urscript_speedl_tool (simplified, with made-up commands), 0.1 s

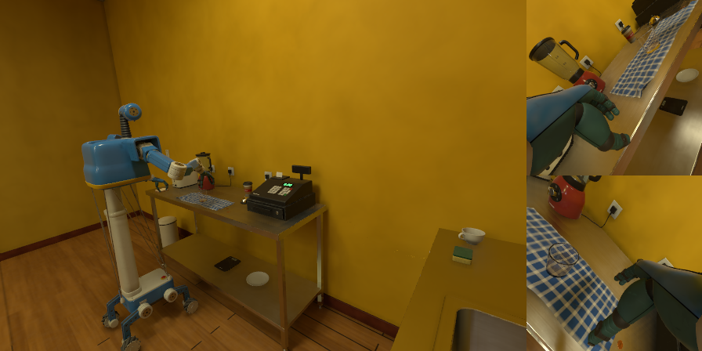R -481 485 1918, 0 100 1, 54 0 84, 96, tips 15 -12 123, 21 105 124, 4 106 125. L -959 577 2191, 15 99 7, -90 17 -40, 40, tips 15 -19 125, 21 -74 125, 4 -74 126. Base. Camera 656, -1 22 98, 100 6 0

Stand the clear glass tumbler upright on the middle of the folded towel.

right: speedl(in_tool([-0.011, -0.003, -0.005, 0.00, 0.00, 0.00]), a=5)
right: rq_move(0)
right: set_thumb([0.000, 0.000, 0.000])
right: set_index([0.000, 0.000, 0.000])
right: set_middle([0.000, 0.000, 0.000])
left: speedl(in_tool([0.000, 0.000, 0.000, 0.00, 0.00, 0.00]), a=5)
left: rq_move(147)
left: set_thumb([0.000, 0.000, 0.000])
left: set_index([0.000, 0.000, 0.000])
left: set_middle([0.000, 0.000, 0.000])
set_base([0.000, 0.000, 0.00])
